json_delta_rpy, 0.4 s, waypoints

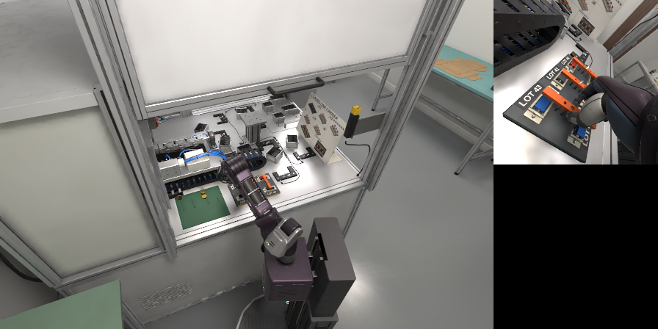R 212 -577 62, 2 -7 -100, -95 -32 0, 3, tips 13 29 104, 13 50 105, 6 38 53, -9 35 47, -18 35 43. Base. Camera 200 480 1252, -2 -72 -69, -100 3 0

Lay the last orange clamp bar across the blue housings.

{"arm": {"position": {"x": -0.2, "y": 0.0, "z": -9.2}, "grip": 0.00, "thumb": {"thumb_x": 0.5, "thumb_y": 12.9, "thumb_z": -4.6}, "index": {"index_x": 1.7, "index_y": -11.8, "index_z": -4.0}, "middle": {"middle_x": 0.0, "middle_y": 0.0, "middle_z": -0.1}, "ring": {"ring_x": -0.2, "ring_y": 0.1, "ring_z": -0.1}, "little": {"little_x": 0.3, "little_y": 0.0, "little_z": -0.2}}}
